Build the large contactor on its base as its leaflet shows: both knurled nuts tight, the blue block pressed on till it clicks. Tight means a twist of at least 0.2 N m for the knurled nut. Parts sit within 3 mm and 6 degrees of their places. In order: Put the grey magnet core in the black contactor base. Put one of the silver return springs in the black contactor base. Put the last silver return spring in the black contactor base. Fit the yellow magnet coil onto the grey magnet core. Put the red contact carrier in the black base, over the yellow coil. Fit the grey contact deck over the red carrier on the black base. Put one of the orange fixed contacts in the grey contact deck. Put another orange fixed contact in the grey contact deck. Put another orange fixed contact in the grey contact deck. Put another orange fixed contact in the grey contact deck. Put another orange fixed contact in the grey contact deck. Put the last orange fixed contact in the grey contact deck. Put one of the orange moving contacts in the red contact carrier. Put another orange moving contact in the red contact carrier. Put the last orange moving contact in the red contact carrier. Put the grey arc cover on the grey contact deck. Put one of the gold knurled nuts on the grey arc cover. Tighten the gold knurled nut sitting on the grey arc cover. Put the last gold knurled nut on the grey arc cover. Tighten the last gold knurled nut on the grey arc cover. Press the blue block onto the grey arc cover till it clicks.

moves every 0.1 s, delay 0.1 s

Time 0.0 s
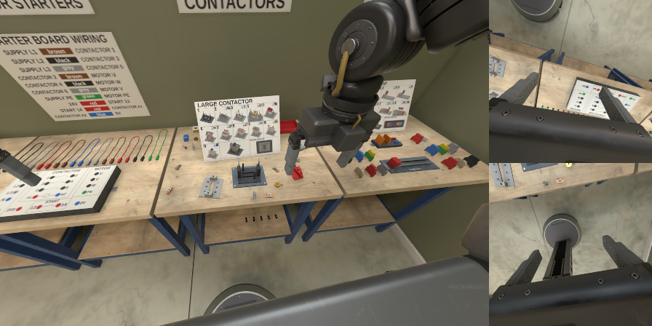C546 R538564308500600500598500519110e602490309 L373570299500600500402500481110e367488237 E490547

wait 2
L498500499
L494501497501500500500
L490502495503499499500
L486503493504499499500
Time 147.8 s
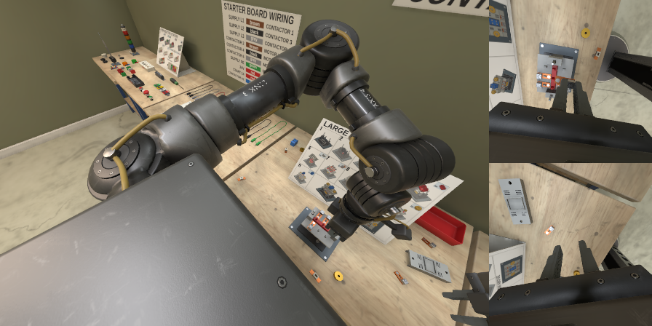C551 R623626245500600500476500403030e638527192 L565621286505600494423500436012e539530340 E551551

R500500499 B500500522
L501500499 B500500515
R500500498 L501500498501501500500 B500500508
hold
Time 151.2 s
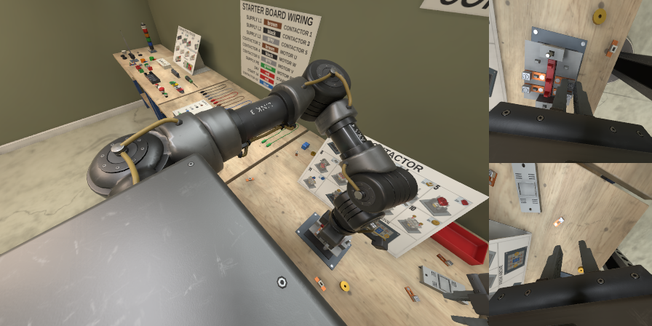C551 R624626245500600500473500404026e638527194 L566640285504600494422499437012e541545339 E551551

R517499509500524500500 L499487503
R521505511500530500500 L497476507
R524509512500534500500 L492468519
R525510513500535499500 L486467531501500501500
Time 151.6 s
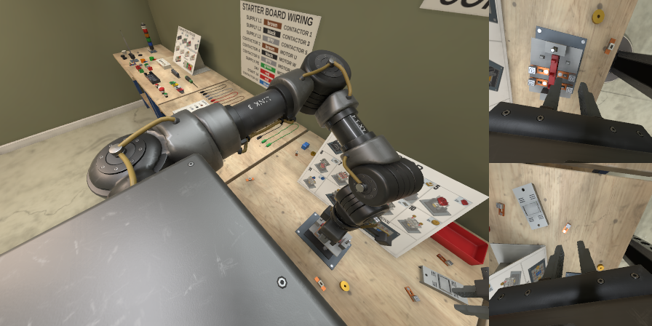C551 R630627249499600500443500418025e638528195 L565634287504600494422499437030e540541341 E551551

R524511514500535499500 L481473542
R523512514500534500500 L479481547501500501500e464479532
R524512513500534500500 L478489550501500501500
R526512513500535499500 L478493550502500501500
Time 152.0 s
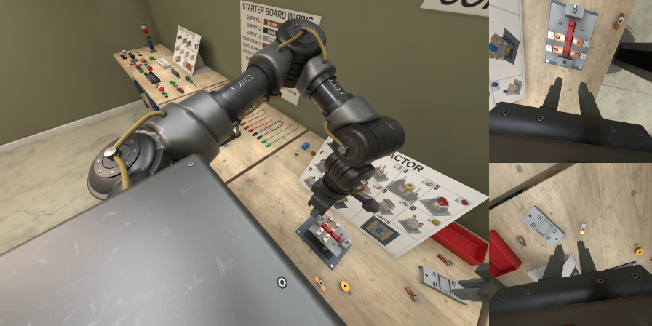C551 R641631254499600500410499456025e639534199 L557623304503600496422500437030e527531353 E551551

R526513512500535499500e499513515 L477496551
R525513512500535499500e498512517 L478496551501500501500
R524512513500535499500 L478498551501500502500
R524512513500535500500 L477500551502500502500
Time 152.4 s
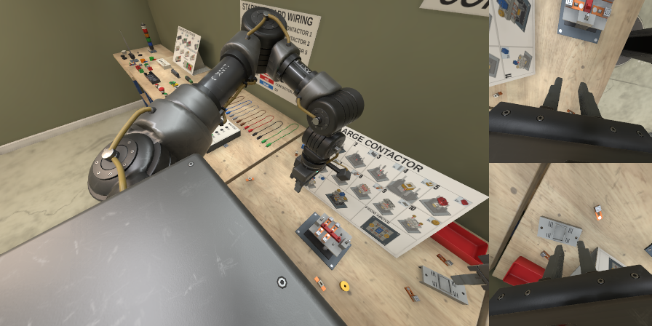C551 R652637260500600500401500511025e638541207 L547622328502600497422500437030e505529368 E551551

R525513513500535500500 L477502550
R526514512500535499500 L479505547502499501500
R525513513500534499500 L485509536
R525513513500535499500 L489512524e484504506
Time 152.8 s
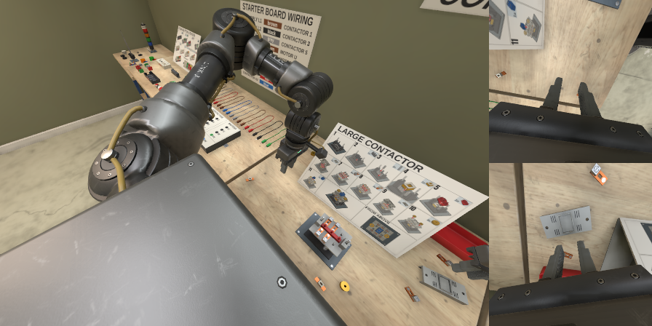C551 R663643266500600499418500557025e636549217 L538624346500600499423500436030e490531374 E551551

R524515512500534499500 L495508512e495502501
R524516511500532499500 L499503504e498502501
R520516509500526500500 Le500500500
R514514507500520499500
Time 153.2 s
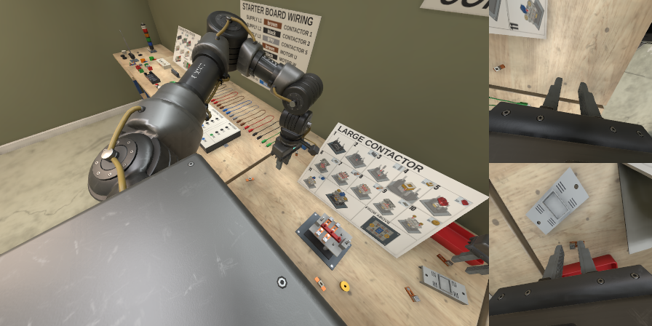C551 R671648270499600499448500585025e631557228 L537626349500600500423500436030e487532375 E551551

R508508505500511499500
hold
hold
hold
